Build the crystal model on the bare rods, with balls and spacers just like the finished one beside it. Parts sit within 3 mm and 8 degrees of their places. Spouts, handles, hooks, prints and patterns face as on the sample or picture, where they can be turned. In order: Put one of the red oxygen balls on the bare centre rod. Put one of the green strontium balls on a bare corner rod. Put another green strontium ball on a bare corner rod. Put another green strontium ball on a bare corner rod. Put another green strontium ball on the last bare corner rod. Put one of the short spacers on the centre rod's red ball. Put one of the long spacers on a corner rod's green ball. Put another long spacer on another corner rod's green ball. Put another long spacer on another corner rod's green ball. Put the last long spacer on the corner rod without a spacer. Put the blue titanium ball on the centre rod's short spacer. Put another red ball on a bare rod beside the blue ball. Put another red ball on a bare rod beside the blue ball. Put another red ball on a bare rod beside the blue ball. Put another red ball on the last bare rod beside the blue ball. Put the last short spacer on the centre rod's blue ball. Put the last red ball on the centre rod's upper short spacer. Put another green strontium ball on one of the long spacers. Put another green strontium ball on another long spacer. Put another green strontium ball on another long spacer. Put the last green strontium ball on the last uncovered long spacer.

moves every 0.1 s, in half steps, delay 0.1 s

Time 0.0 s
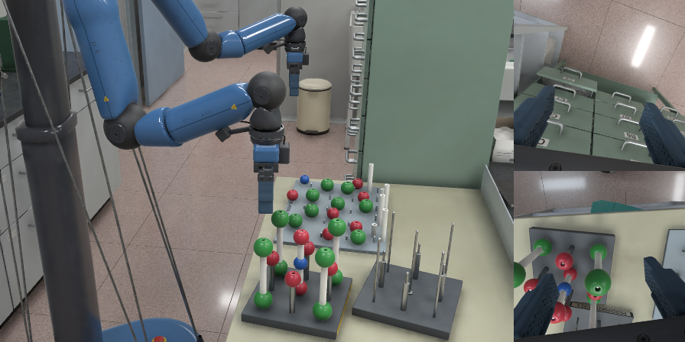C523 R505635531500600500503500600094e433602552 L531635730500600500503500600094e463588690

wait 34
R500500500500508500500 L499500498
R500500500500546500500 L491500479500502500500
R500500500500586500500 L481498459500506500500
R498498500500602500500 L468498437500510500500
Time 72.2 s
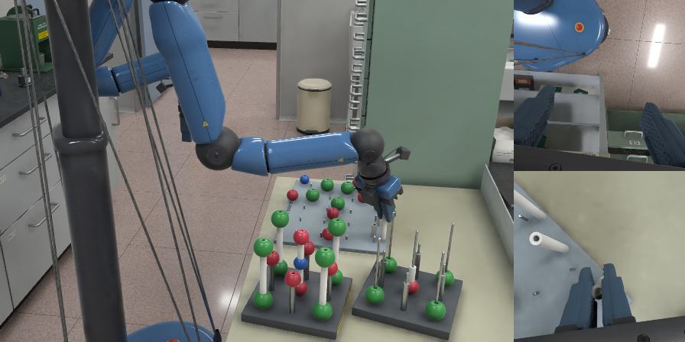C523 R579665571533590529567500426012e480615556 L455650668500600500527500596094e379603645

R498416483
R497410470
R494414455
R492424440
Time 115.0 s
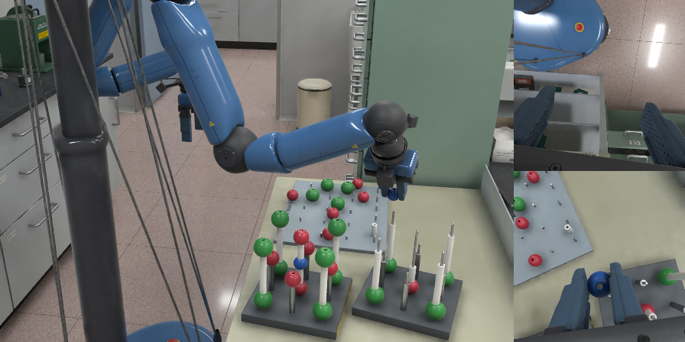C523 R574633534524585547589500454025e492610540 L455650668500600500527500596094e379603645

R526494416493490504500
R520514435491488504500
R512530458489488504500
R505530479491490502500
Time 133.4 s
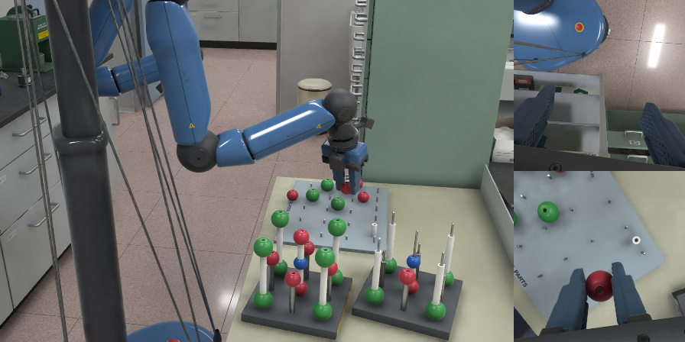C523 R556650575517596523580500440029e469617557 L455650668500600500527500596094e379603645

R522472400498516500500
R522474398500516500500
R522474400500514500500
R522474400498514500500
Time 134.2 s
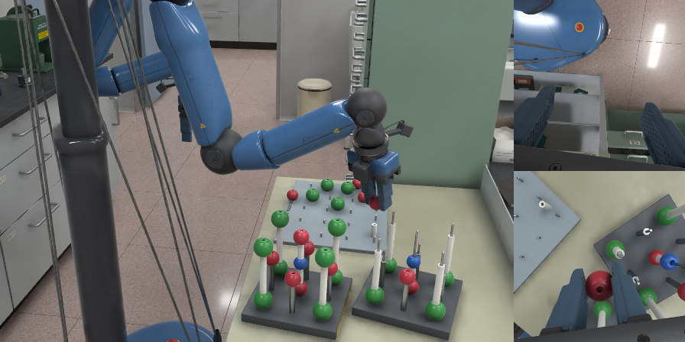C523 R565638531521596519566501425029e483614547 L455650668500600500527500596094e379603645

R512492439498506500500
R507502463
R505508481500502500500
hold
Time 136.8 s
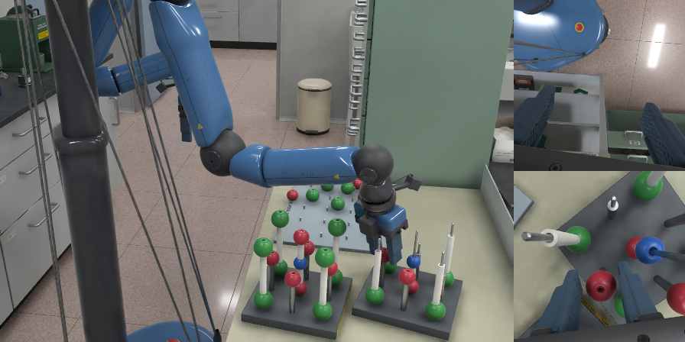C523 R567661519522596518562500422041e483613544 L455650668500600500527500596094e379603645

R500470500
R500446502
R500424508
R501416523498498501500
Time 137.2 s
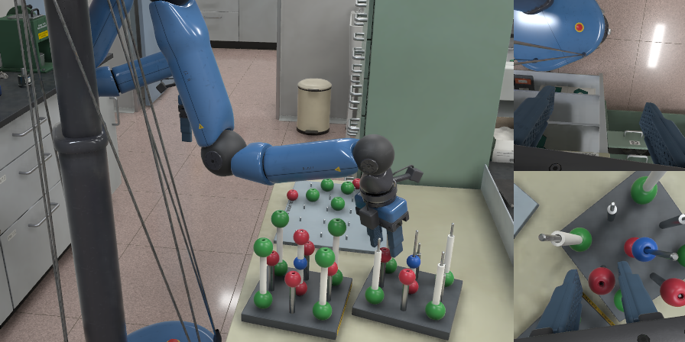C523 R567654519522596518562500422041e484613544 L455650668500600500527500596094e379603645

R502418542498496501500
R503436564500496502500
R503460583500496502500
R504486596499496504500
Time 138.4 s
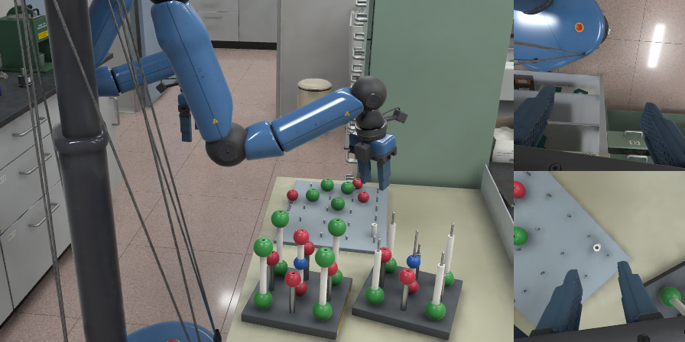C523 R570645573516598515570499428041e485614559 L455650668500600500527500596094e379603645

R503536599500494502500
R503536599500494502500
R506536598498496501500
R506536598498496501500
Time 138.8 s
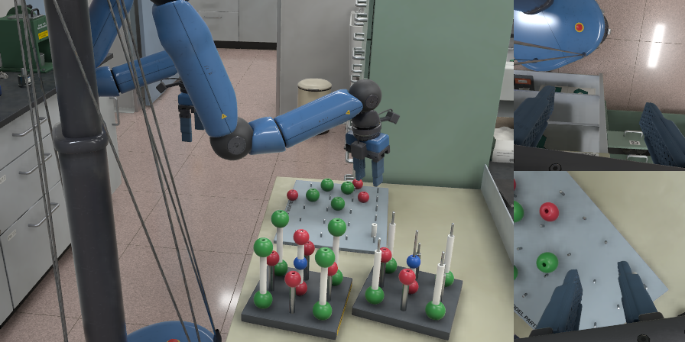C523 R571653595514598514572500431041e488613565 L455650668500600500527500596094e379603645

R505536600500494502500
R506536598500494502500
R506534598
R506534596500496500500
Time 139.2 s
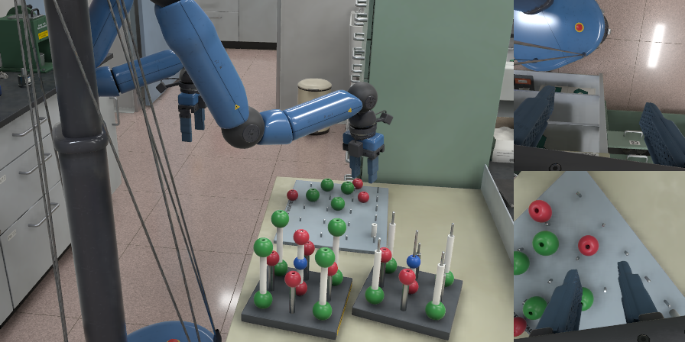C523 R572662617511599513575500434041e494609574 L455650668500600500527500596094e379603645

R505532592500496500500
R504528577500498500500
R504522561500498500500
R503512540500498500500
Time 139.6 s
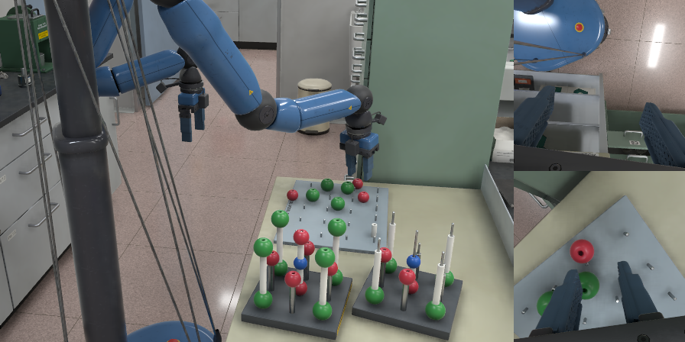C523 R573669637511599512577500436041e501602585 L455650668500600500527500596094e379603645

R500506525
hold
R501500502
hold
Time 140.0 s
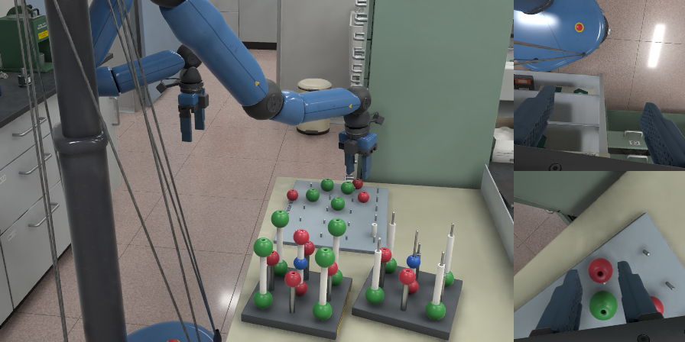C523 R573671643510599512577500436041e504598590 L455650668500600500527500596094e379603645

hold
R499512498
R497526497
R499534498
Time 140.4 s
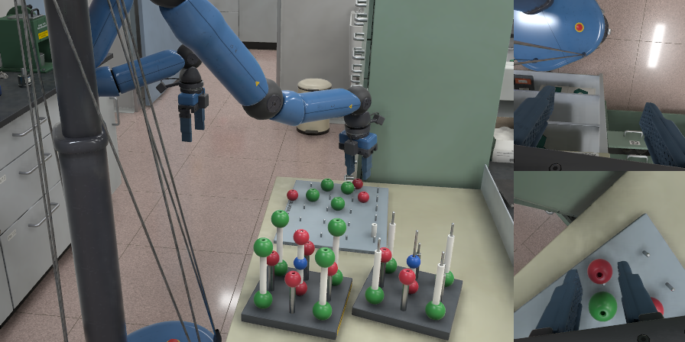C523 R573672643510599512577500436041e504598590 L455650668500600500527500596094e379603645

R500536500
R500526500
R500512500
R500504500
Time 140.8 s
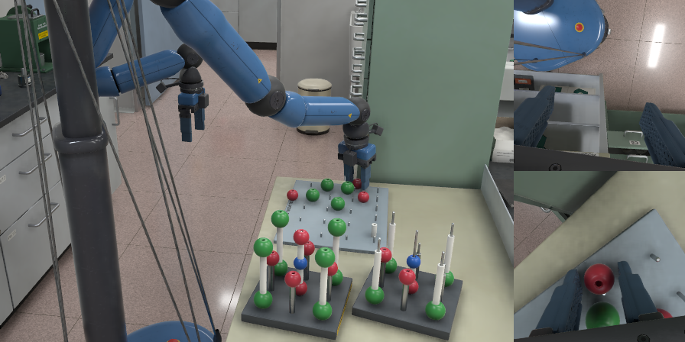C523 R573679643510599512577500436041e506596591 L455650668500600500527500596094e379603645

hold
hold
R500500500500500500484
hold
hold
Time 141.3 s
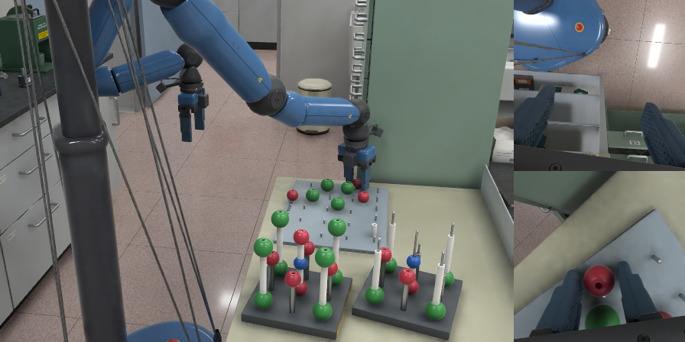C523 R573680643510599512577500436041e506596591 L455650668500600500527500596094e379603645

hold
hold
hold
R500500500500500500493
R500500500500500500504
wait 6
R500488500
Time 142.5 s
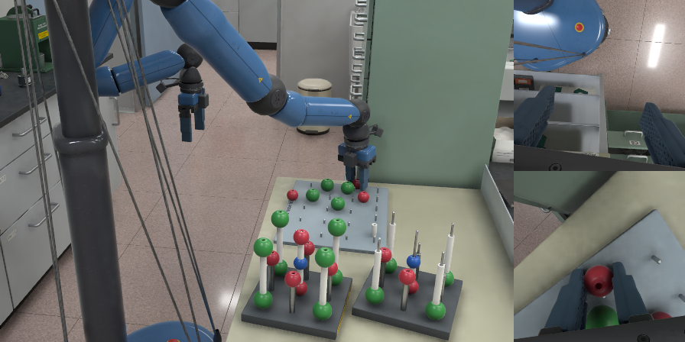C523 R573680643510599512577500436030e506596591 L455650668500600500527500596094e379603645

R500474498
R500460492
R501448480
R505448454500502500500
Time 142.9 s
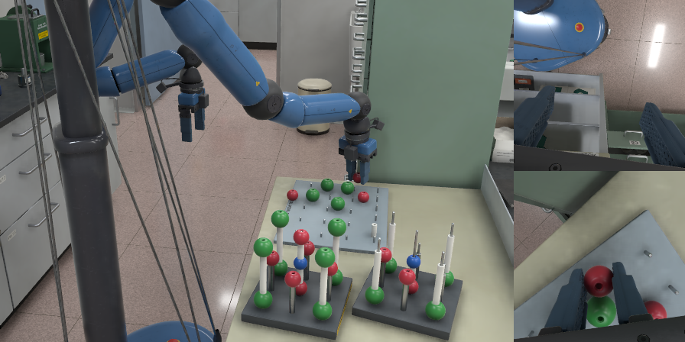C523 R573673642511599512577500436030e504598590 L455650668500600500527500596094e379603645

R507456428
R509466410500502502500
R511472402500504502500
R511474400
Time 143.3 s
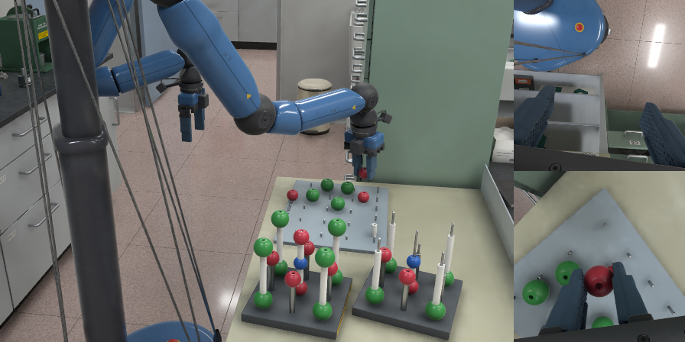C523 R575664625510599512576500435030e500604581 L455650668500600500527500596094e379603645

R511474402498504500500
R511474402498504500500
R511474402500504500500
R511476402500504500500
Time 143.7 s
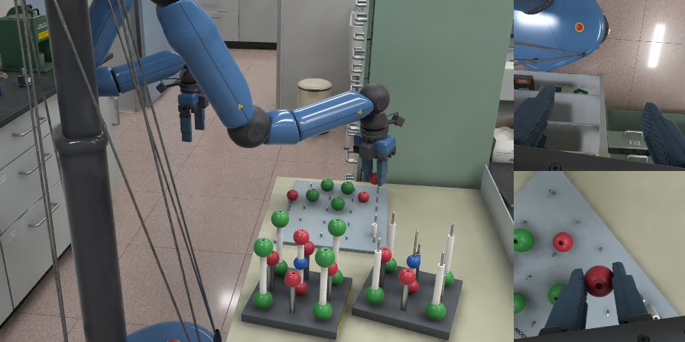C523 R577658603511599512574500433030e496608571 L455650668500600500527500596094e379603645

R509476399498504500500
R511474402498504501500
R511472402500504502500
R511474402500504500500
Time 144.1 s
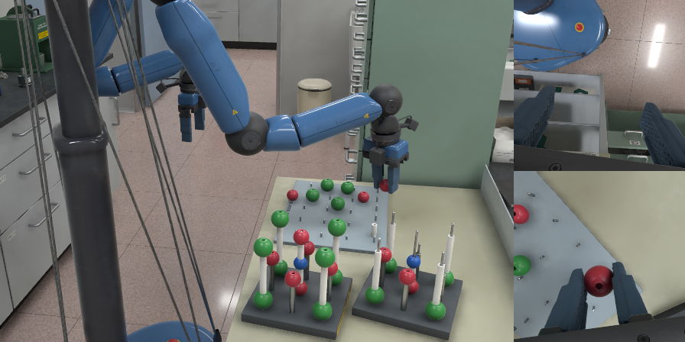C523 R580653581511599511572500430030e496610563 L455650668500600500527500596094e379603645

R511474402
R511474402498504500500
R511474402
R511474402500504500500
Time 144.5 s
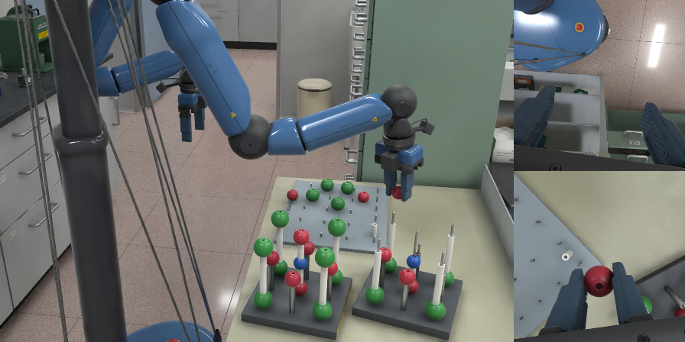C523 R582647559512599511570500429030e498609556 L455650668500600500527500596094e379603645

R511474402500504500500
R510474406
R511476412498502500500
R510480424
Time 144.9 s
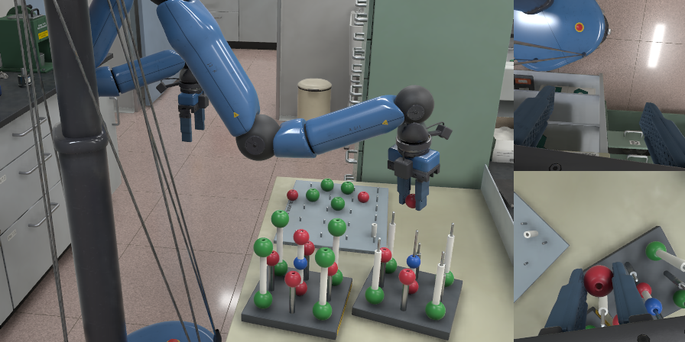C523 R585641538512599511569500427030e502606548 L455650668500600500527500596094e379603645

R506484440500502500500
R503488460
R503492478
R500498490
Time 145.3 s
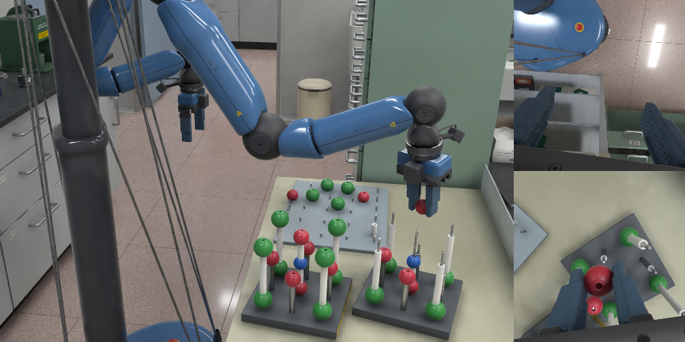C523 R586638526512599511568500426030e505603542 L455650668500600500527500596094e379603645

hold
hold
hold
R501510502
R501526502
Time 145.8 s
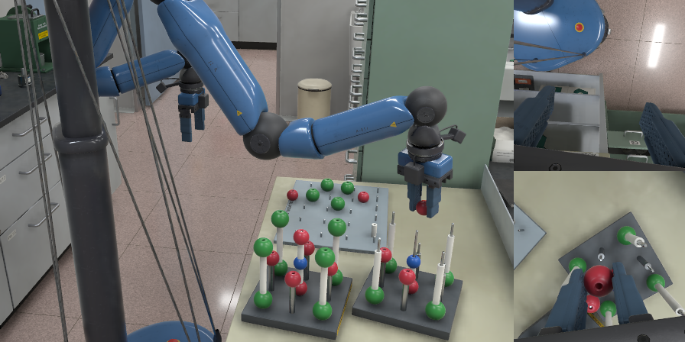C523 R586638525512599511568500426030e506603542 L455650668500600500527500596094e379603645

R500548502
R500562500
R500558500
R500546500
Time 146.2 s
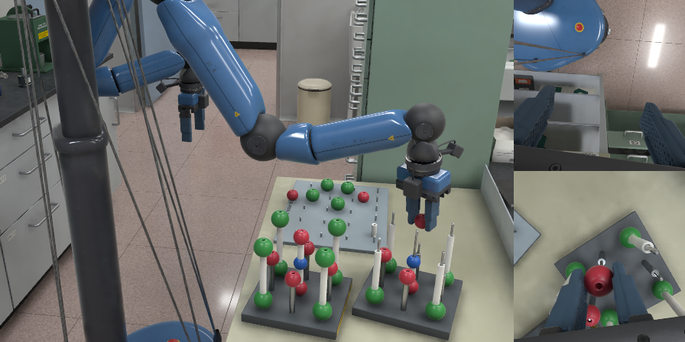C523 R586648525512599511568500426030e504604542 L455650668500600500527500596094e379603645

R500532500
R498522500
R498520500
R500522500
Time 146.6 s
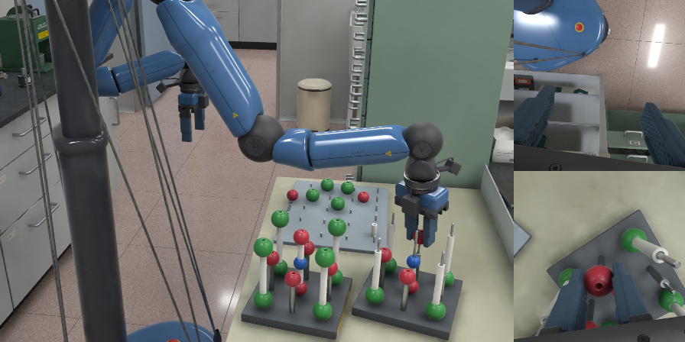C523 R586656525512599511568500426030e503605543 L455650668500600500527500596094e379603645

R500520500
R500518502500500500511
R500512502
R501506502
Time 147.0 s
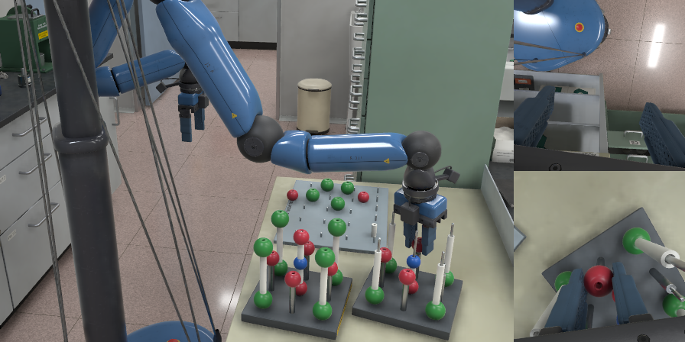C523 R586660525512599511568500426030e503605543 L455650668500600500527500596094e379603645

hold
R500498500
hold
hold
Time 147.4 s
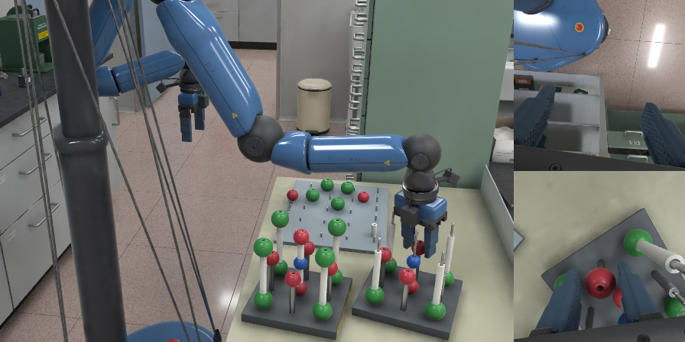C523 R586661525512599511568500426041e503605543 L455650668500600500527500596094e379603645

hold
hold
R500488500
R500474500
R499460504
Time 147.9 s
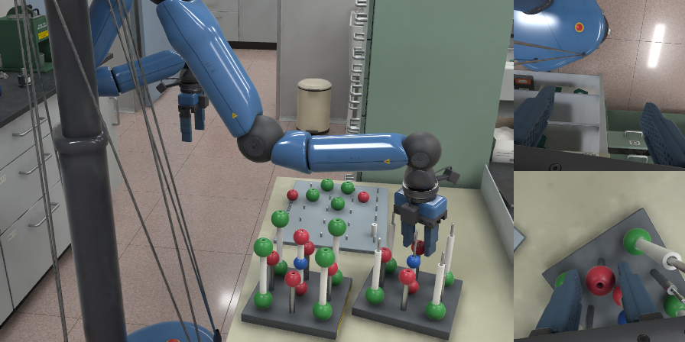C523 R586659525512599511568500426041e503605543 L455650668500600500527500596094e379603645

R497454514
R496466536
R494484560
R490502584
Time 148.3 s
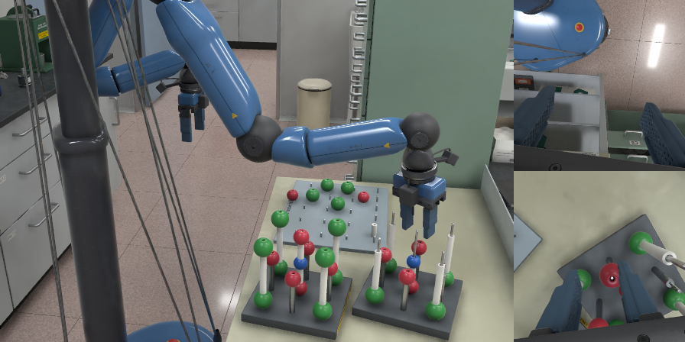C523 R585652531512599511568500426041e502606544 L455650668500600500527500596094e379603645

R489514598
R490520604
R488522604
R488524602
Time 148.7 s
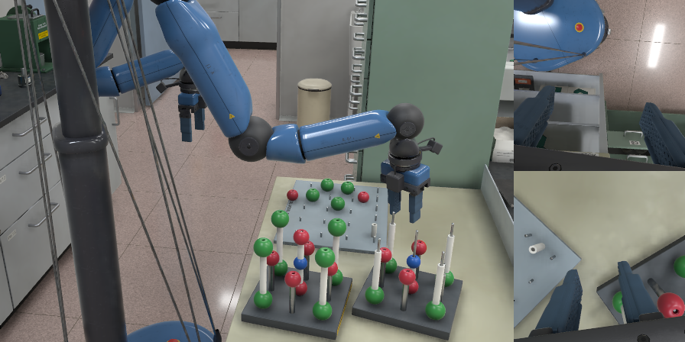C523 R583655553512599510568499426041e498609552 L455650668500600500527500596094e379603645

R488524602
R488522602
R488524602
R490524602
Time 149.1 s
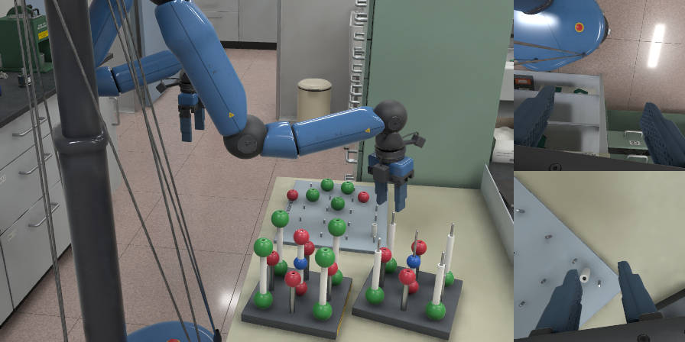C523 R580660575512599510568499426041e495610560 L455650668500600500527500596094e379603645

R490522602
R488522602
R488522602
R489520600
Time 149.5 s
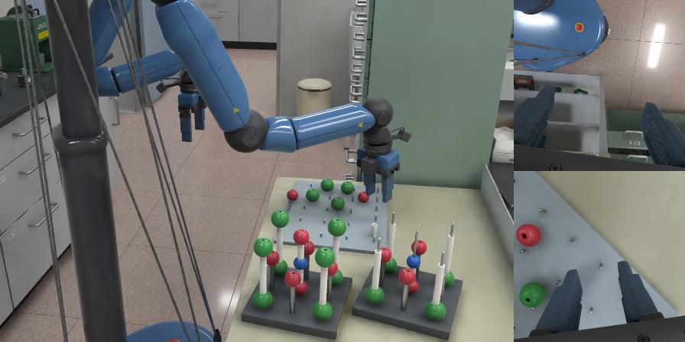C523 R578666598512599510568499426041e495610567 L455650668500600500527500596094e379603645

R489520596
R491518580
R493512564
R494508542
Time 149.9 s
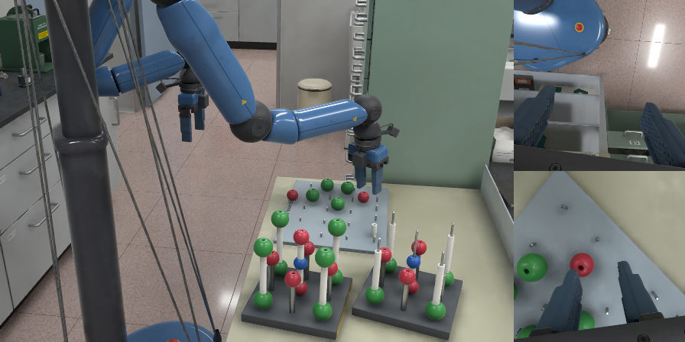C523 R576670618512599510568499426041e497607575 L455650668500600500527500596094e379603645

R496506524
R499502512
hold
hold
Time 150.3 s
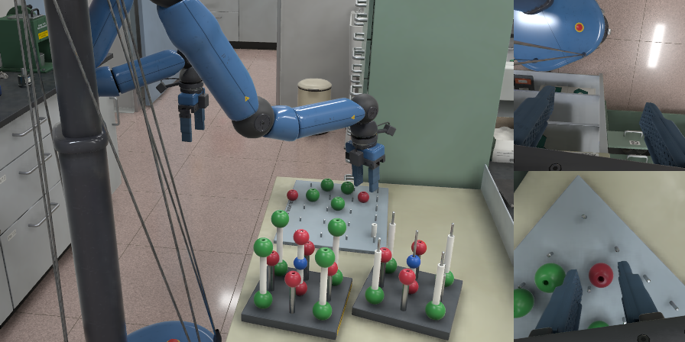C523 R575671623512599510568500426041e499605579 L455650668500600500527500596094e379603645

hold
R499512498
R497526497
R497534497
R500536498
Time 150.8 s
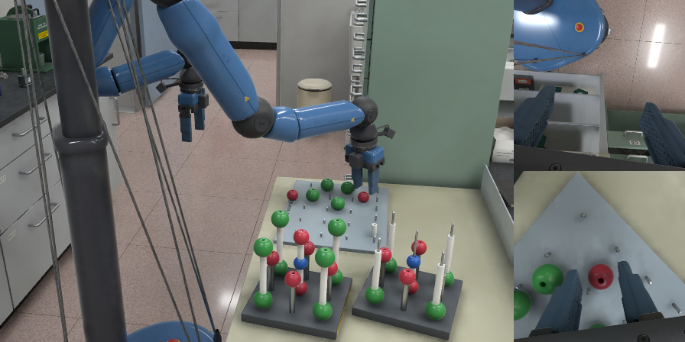C523 R575674623512599511568500426041e498605579 L455650668500600500527500596094e379603645

R502526500
R500512500
R498504500
hold
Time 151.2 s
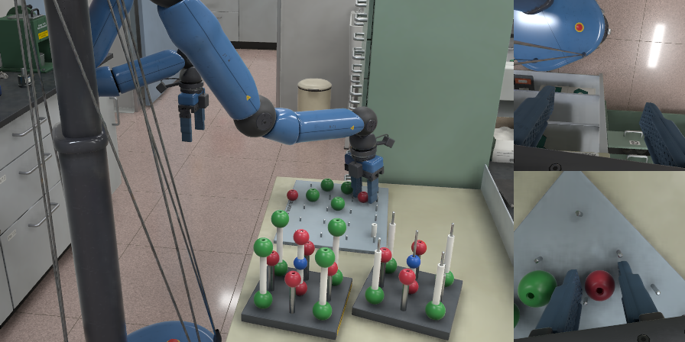C523 R575679623512599511568500426041e499605579 L455650668500600500527500596094e379603645

R500500500500500500484
hold
hold
hold
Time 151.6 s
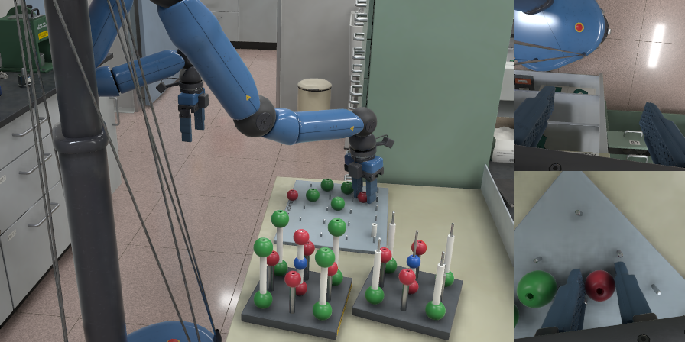C523 R575680623512599511568500426031e499605579 L455650668500600500527500596094e379603645

hold
hold
R500500500500500500493
R500500500500500500504
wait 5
R500488500
R499474498
R500450492
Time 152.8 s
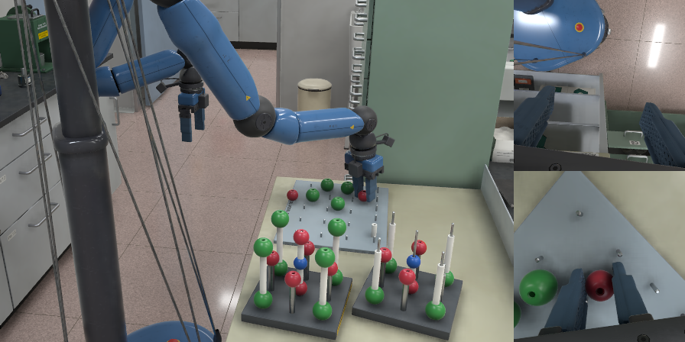C523 R575678623512599511568500426030e499605579 L455650668500600500527500596094e379603645

R502430484
R507422463
R510428439
R515440421
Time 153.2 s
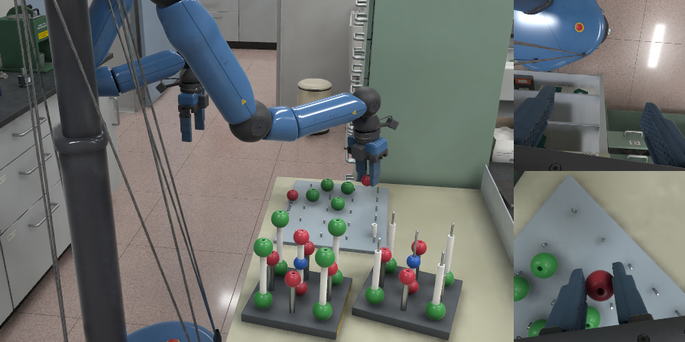C523 R576663616512599511568500426030e497607576 L455650668500600500527500596094e379603645

R515454411
R514466405
R517474401
R518478399
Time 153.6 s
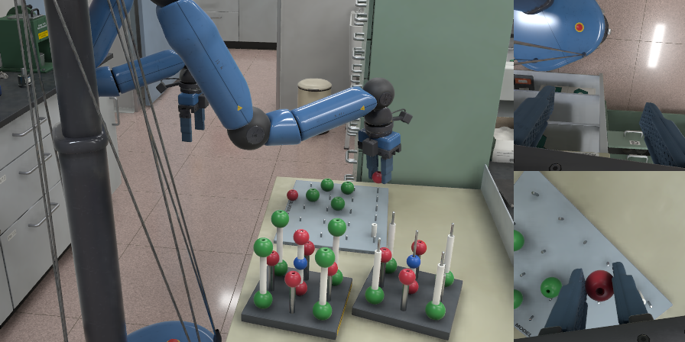C523 R579653596512599511568500426030e496609569 L455650668500600500527500596094e379603645

R515478401
R517480401
R518480399
R518480399
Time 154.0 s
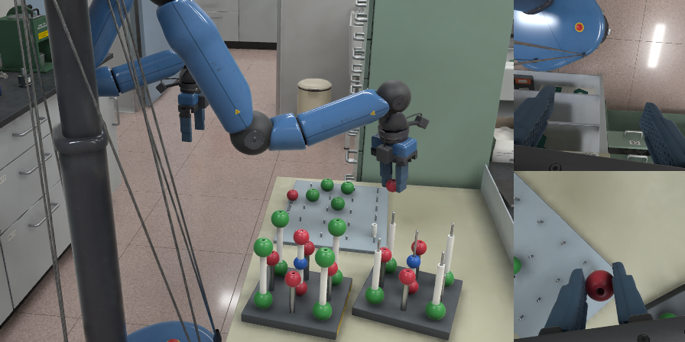C523 R583649574512599511568500426030e498609561 L455650668500600500527500596094e379603645

R518478399
R518478399
R515480401
R517480401
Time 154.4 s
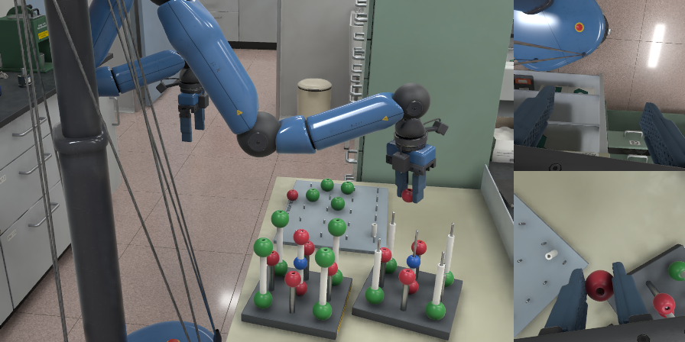C523 R587644551512599511568500426030e502606553 L455650668500600500527500596094e379603645

R517480401
R516478399
R516478399
R517478403
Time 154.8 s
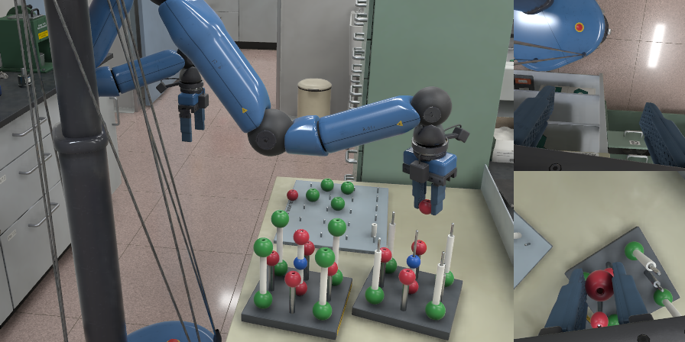C523 R591640529512599511568500426030e508602544 L455650668500600500527500596094e379603645

R515482409
R512488423
R510496441
R507504463
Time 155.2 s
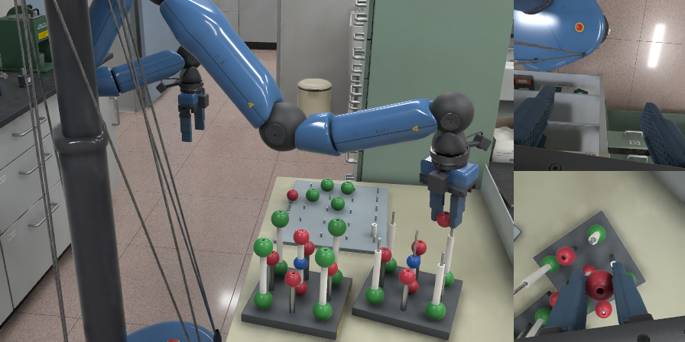C523 R594637510512599511568500426030e514595534 L455650668500600500527500596094e379603645

R503508480
R502504492
hold
hold
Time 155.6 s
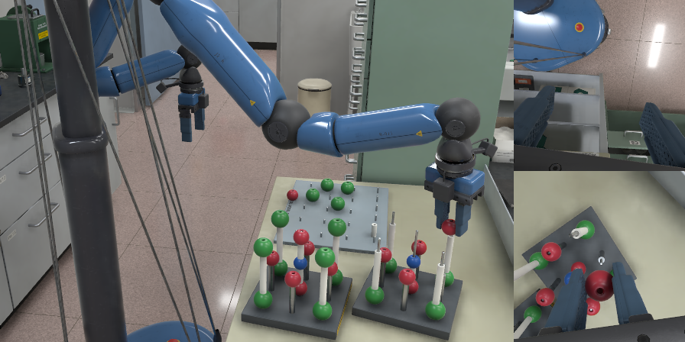C523 R594638506512599511568500426030e515593532 L455650668500600500527500596094e379603645

R498512501
R498528501
R500548500
R500562500
